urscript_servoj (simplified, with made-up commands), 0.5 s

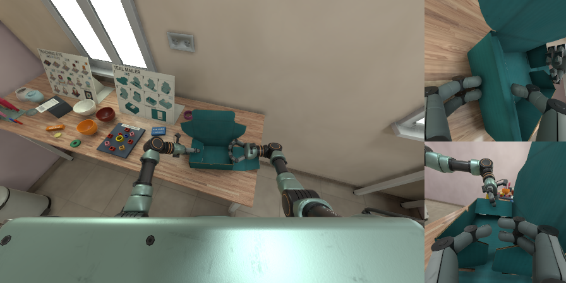R joints 17 8 49 94 -91 -32, 483 -83 79, 6 100 -8, 99 -4 16, 8, tips 0 -14 130, 12 12 130, -12 12 130. L joints 5 3 86 49 -76 71, 500 99 39, 26 -69 -68, -32 -72 61, 43, tips 0 32 129, 12 -28 129, -12 -28 130. Torso joints 740. Base. Head 0 57. Camera 119 2 739, 54 0 -84, 0 -100 0
right: servoj([0.3032, 0.1458, 0.8623, 1.6348, -1.5841, -0.5596])
right: rq_move(238)
right: set_thumb([0.000, -0.014, 0.130])
right: set_index([0.012, 0.012, 0.130])
right: set_middle([-0.012, 0.012, 0.130])
left: servoj([0.0789, 0.0582, 1.5076, 0.8467, -1.3264, 1.2478])
left: rq_move(168)
left: set_thumb([0.000, 0.032, 0.129])
left: set_index([0.012, -0.028, 0.129])
left: set_middle([-0.012, -0.028, 0.130])
set_torso([0.740])
set_base([0.000, 0.000, 0.0000])
set_head([0.0004, 1.0012])

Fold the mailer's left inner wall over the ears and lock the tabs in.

right: servoj([0.3129, 0.1455, 0.8057, 1.6386, -1.5891, -0.5877])
right: rq_move(228)
right: set_thumb([0.000, -0.018, 0.131])
left: servoj([0.0295, -0.1035, 1.5975, 0.3862, -1.2673, 1.3491])
left: rq_move(173)
left: set_thumb([0.000, 0.030, 0.129])
left: set_index([0.012, -0.027, 0.130])
set_torso([0.739])
set_base([0.000, 0.000, -0.0003])
